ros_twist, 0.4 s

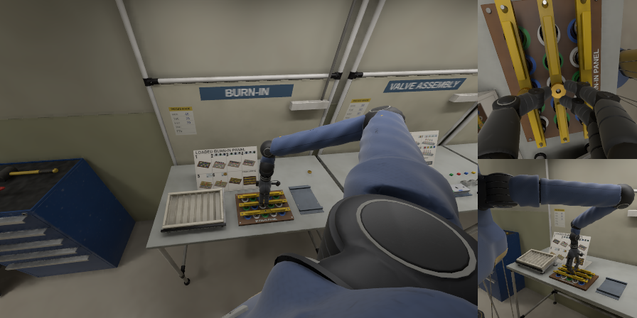R 511 -523 68, -7 5 -100, -75 66 9, 16, tips 0 -21 176, 15 21 178, -15 14 176. Base. Camera 126 -61 888, 62 -45 -64, -59 -81 0

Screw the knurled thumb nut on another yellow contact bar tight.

twist: {linear: {x: 0.007, y: -0.007, z: 0.001}, angular: {x: 0.00, y: 0.00, z: 0.00}}
gripper: {position: 0.004}
thumb: {thumb_x: 0.000, thumb_y: -0.058, thumb_z: 0.025}
index: {index_x: 0.000, index_y: 0.040, index_z: 0.017}
middle: {middle_x: 0.000, middle_y: 0.026, middle_z: 0.008}
cmd_vel: {linear: {x: 0.000, y: 0.000}, angular: {z: 0.000}}
